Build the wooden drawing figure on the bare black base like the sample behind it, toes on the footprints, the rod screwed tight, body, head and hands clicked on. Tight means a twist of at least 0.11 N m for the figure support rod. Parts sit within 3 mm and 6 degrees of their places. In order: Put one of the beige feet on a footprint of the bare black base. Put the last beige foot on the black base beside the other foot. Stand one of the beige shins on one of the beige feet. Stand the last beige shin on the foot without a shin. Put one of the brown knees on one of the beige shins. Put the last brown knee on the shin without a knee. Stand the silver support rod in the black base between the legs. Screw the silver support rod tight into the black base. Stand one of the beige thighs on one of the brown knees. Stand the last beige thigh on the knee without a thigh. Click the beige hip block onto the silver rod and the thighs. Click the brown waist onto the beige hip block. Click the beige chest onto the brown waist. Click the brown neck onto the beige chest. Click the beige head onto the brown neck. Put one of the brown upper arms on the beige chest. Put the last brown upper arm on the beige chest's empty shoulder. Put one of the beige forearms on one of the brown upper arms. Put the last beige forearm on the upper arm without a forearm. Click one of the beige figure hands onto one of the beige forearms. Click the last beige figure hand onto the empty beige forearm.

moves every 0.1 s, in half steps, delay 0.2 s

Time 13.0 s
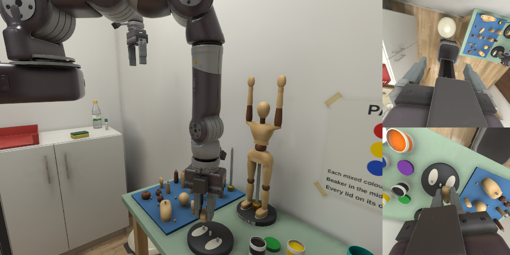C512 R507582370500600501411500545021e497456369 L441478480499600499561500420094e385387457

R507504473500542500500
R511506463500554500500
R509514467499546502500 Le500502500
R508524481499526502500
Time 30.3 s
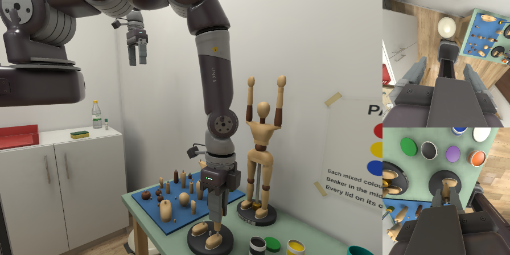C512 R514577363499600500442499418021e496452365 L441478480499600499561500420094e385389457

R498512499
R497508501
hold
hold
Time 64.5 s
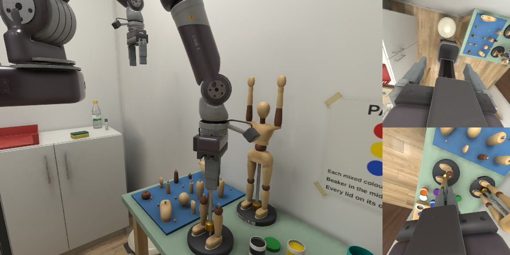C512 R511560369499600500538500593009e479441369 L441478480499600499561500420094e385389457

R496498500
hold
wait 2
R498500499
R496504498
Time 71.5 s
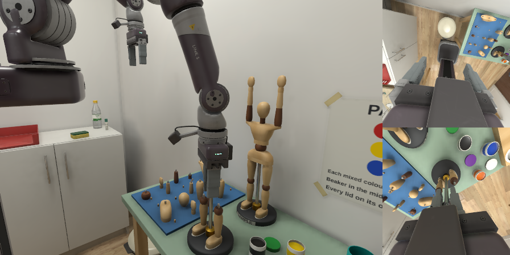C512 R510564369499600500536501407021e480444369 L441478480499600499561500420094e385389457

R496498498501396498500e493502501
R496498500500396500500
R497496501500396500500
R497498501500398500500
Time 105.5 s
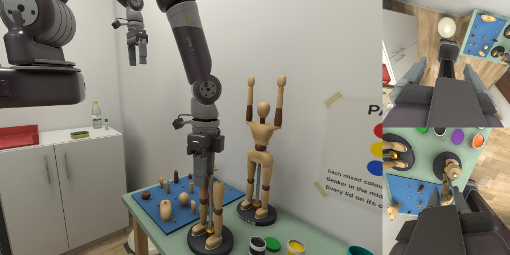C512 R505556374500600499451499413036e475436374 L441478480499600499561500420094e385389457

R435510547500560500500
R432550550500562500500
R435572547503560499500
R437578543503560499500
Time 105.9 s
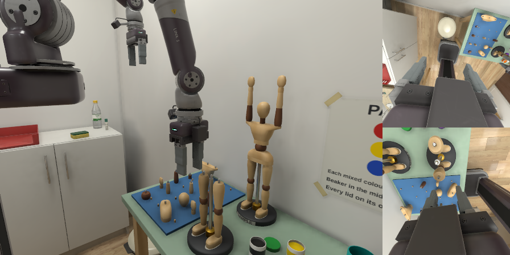C512 R493558383500600499420499439047e471435380 L441478480499600499561500420094e385389457

R438580541503558499500e490568539
R441576538503552499500e478572537
R458564528501536498500e483562525
R479548515500518500500e498548516
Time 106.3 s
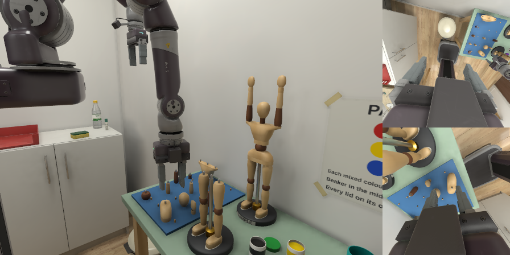C512 R479576392500600500402500480047e469449388 L441478480499600499561500420094e385389457

R491526505500508500500e505528509
R499510502
hold
hold
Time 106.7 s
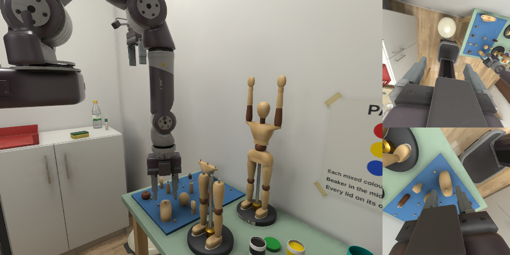C512 R478581394500600500401500486047e470455390 L441478480499600499561500420094e385388457

R496498498
hold
R498502499
R498524499
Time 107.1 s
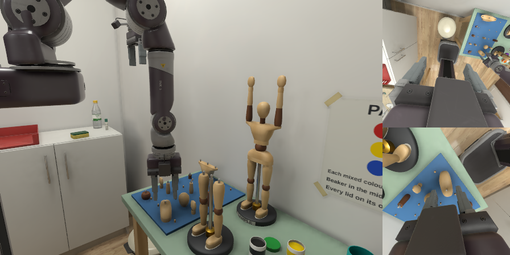C512 R478581394500600500401500485047e469455390 L441478480499600499561500420094e385388457

R497548501500498500500e515548506
R497552501e520552508
R498542499501500498460e519542508
R498524499501500498460
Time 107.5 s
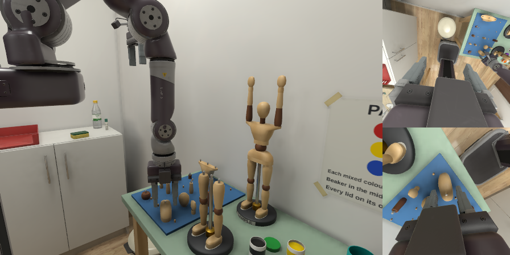C512 R478590394500600500401499485047e472463391 L441478480499600499561500420094e385389457

R498508499501500498460
R498502499501500498490
R498496499500500500490
R498474499500500500490e509474504 Le502498501
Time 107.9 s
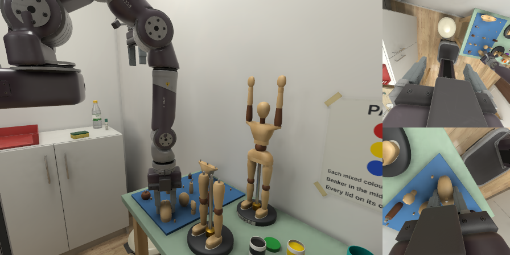C512 R478593394501600500401501485034e473466392 L441478480499600499561500420094e385389457

R501442498e510444502 Le502496501
R517416485500498500500e517418485 Le504496502
R534402471500496500500e529406471 Le500498500
R540398465500494500500e523402464 Le498500499
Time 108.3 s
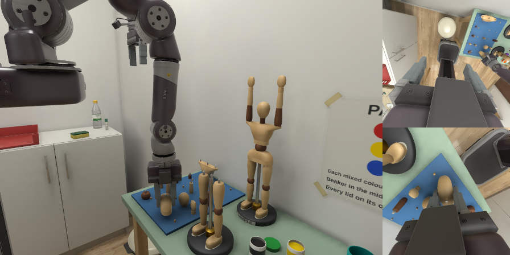C512 R480582393501600500401501484034e475456391 L441478480499600499561500420094e385388457

R540398465499494502500e493408460
R543398464499494502500e476410458 Le502500501
R546400463499492502500
R550408458500482500500
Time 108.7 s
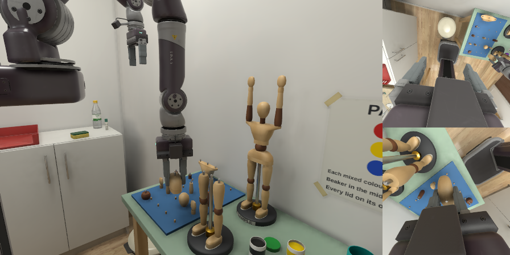C512 R489561385500600500402501480034e476435382 L441478480499600499561500420094e385388457

R557422452498474499500
R557446452497468501500
R553468455499464502500
R550484458500464500500
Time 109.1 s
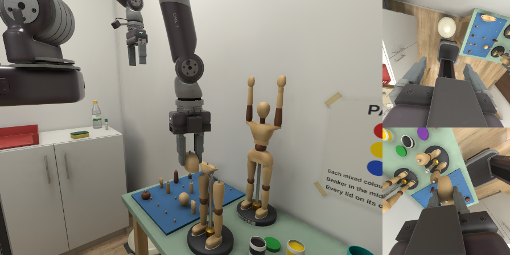C512 R500545376500600500407500463034e473424374 L441478480499600499561500420094e385388457

R543492464498466499500
R525508476498478499500
R509522489501490498500
R501518498501496498500
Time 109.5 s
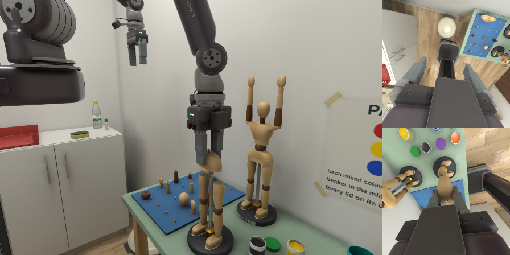C512 R509545369499600500418500442034e477426369 L441478480499600499561500420094e385388457

R497506501
R497500501
hold
hold
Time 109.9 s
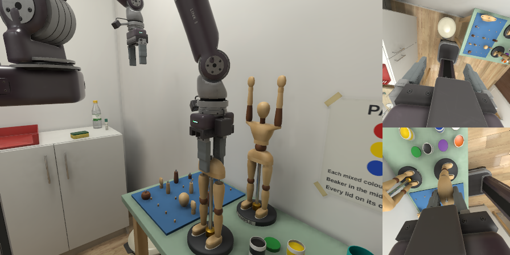C512 R510547368500600500419500441034e478428369 L441478480499600499561500420094e385388457

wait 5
R497498501
R497500501500498500500
R497506501
R497512501
hold
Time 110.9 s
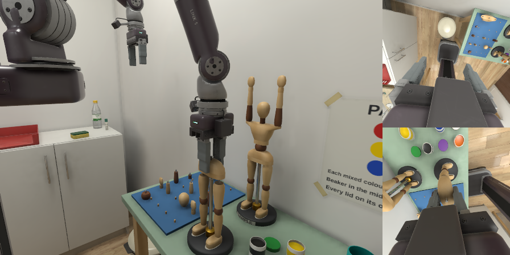C512 R510548369500600500419500441034e478429369 L441478480499600499561500420094e385388457

R498502499
hold
hold
R497504501
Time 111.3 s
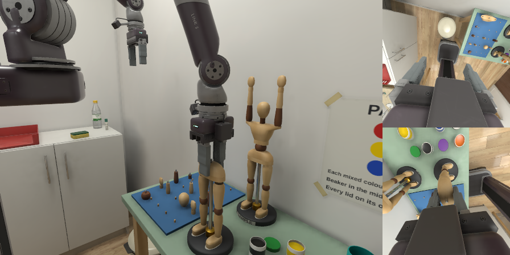C512 R510549368500600500419500441034e479430369 L441478480499600499561500420094e385388457

R497510501
R497514501
R497514501
hold
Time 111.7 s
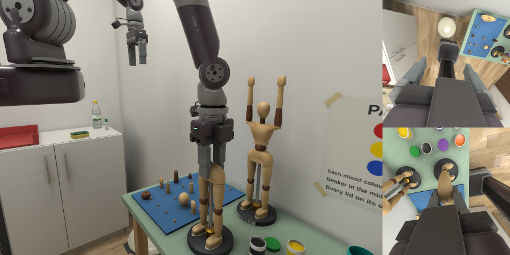C512 R510551369500600501419500441034e479431369 L441478480499600499561500420094e385388457

hold
R496502500
R496494500
R496492500
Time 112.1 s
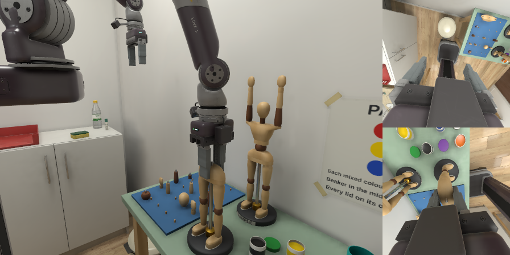C512 R510551368500600500419500441034e479431369 L441478480499600499561500420094e385388457

hold
hold
hold
R497494501500500500510
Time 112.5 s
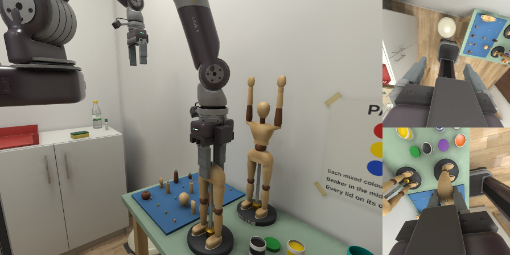C512 R510551368500600500419500441034e479431369 L441478480499600499561500420094e385388457

R497492501500500500511
R495472502
R488452508500496500500
R466454531500486500500
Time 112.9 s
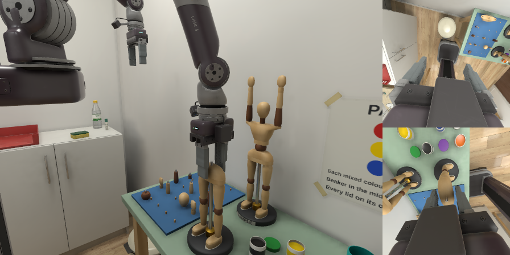C512 R510549369500600501419501441045e478429369 L441478480499600499561500421094e385388457

R441474554499478502500
R430506566499474502500
R427536567500472500500
R428554565500474500500
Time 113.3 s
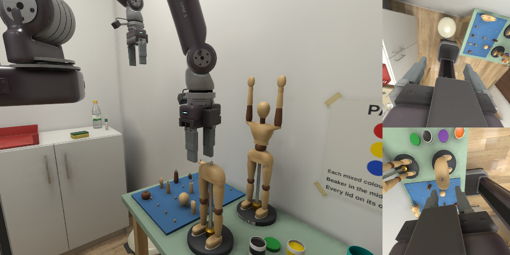C512 R500544378500600500428500430045e473422376 L441478480499600499561500421094e385388457

R431558563500476500500
R431560563502478501500
R429560562502482501500e481554557
R429560562503486499500e466558557
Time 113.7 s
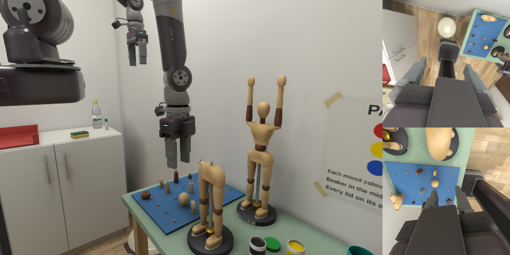C512 R484558393500600500443500418045e472430387 L441478480499600499561500420094e385388457

R431560563501492498500e451560556
R431560563500496500500e440562551
R431560563e435562549 Le502498501
R434558561e451558562
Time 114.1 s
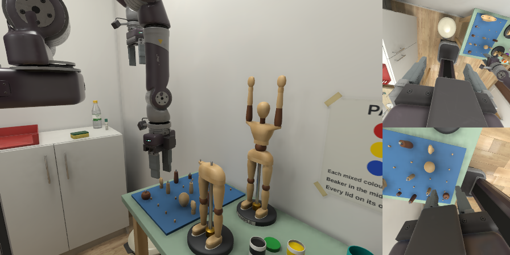C512 R471569404500600500448500415045e464443400 L441477480499600499561500420094e385389457

R440556557e465556570
R459552542e477552547 Le500498500
R478542521
R491526505
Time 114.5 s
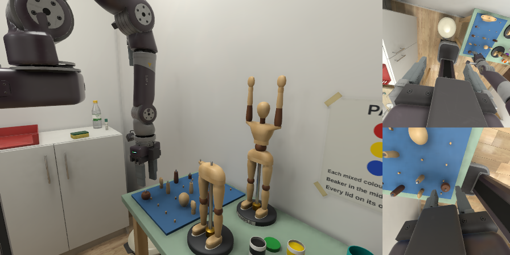C512 R459581415500600499448499415045e456455413 L441478480499600499561500420094e385388457

hold
R500502500
R498500499
hold
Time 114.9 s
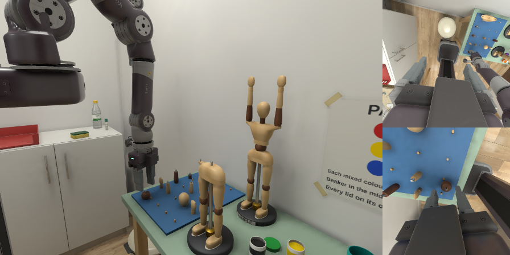C512 R458585416500600500448500415045e456458414 L441478480499600499561500420094e385388457

hold
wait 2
R499500497
R500500496
hold
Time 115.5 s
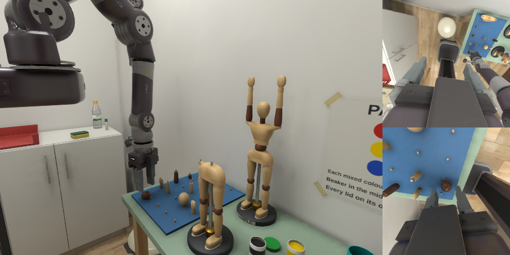C512 R458585416500600500448500415045e456458414 L441478480499600499561500420094e385388457

hold
hold
R498520499
R498542499
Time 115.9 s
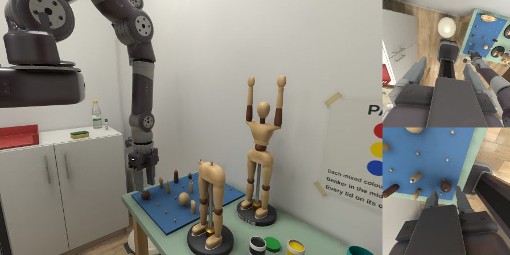C512 R458585416500600500448500415045e456458414 L441478480499600499561500420094e385388457

R500546500
R500536500
R499518497
hold
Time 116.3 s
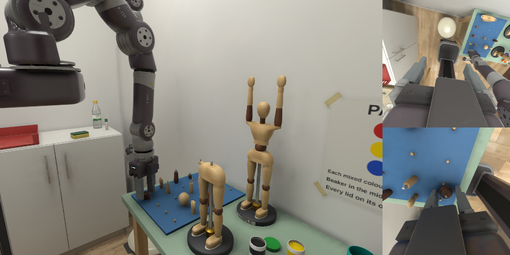C512 R458594416500600500448500415045e457467414 L441478480499600499561500420094e385388457

R498498499
R498500499501500498460
R500500500501500498460
R500498500500498500460
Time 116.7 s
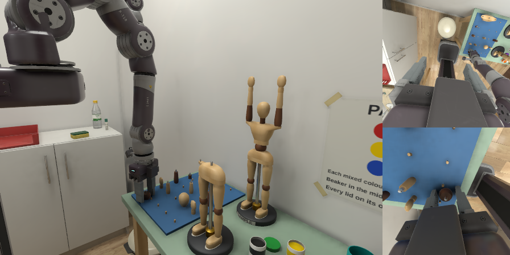C512 R458595416501600500448500415031e457468414 L441478480499600499561500420094e385388457

hold
R498494499500500500500
R498474499
R502452494
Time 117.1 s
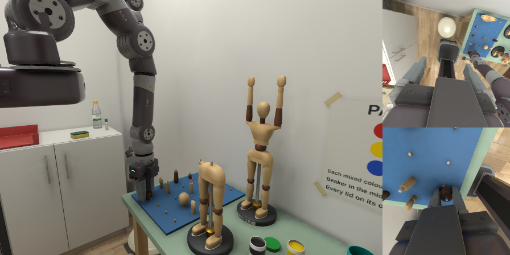C512 R458594416500600500448500414030e457468414 L441478480499600499561500420094e385388457

R523438475
R546432456
R557430446
R558432444e550434447 Le498500499
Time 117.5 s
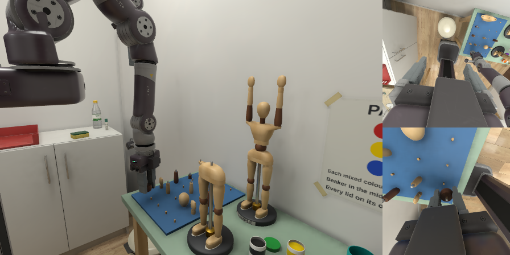C512 R465581410500600501448501414030e461456409 L441478480499600499561500420094e385388457

R556432443e555434451 Le498500499
R555432445498502499500e547434448 Le498500499
R555432445
R555432445e506438438
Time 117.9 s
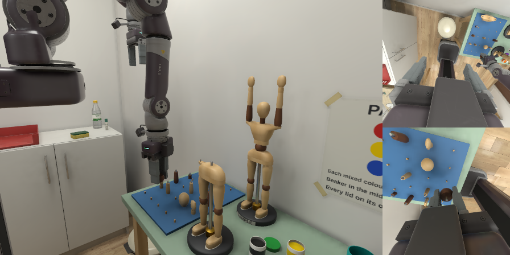C512 R476568400501600501448501415030e471441397 L441478480499600499561500420094e385388457

R555432445e494444437
R556432443
R560432443
R560434443
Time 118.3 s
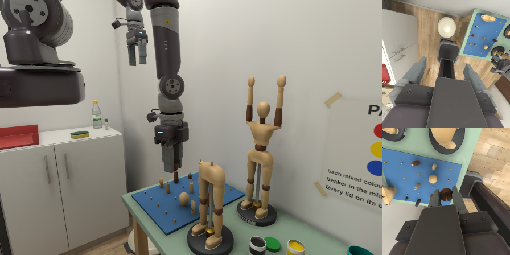C512 R488554389501600501448501415030e471429384 L441478480499600499561500420094e385388457

R561438441
R563444437497502501500
R563452437
R557466441
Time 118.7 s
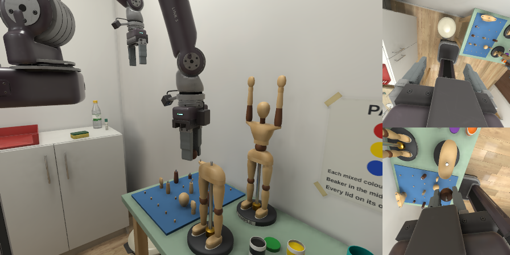C512 R501541377500600501447501415030e471421374 L441478480499600499561500420094e385388457

R535492462
R515514485
R502516496
R498508499
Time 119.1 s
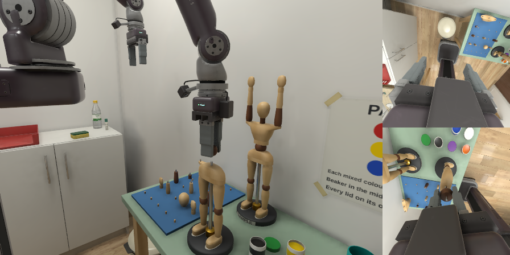C512 R510539368500600500447500415030e473422369 L441478480499600499561500420094e385388457

hold
hold
hold
hold
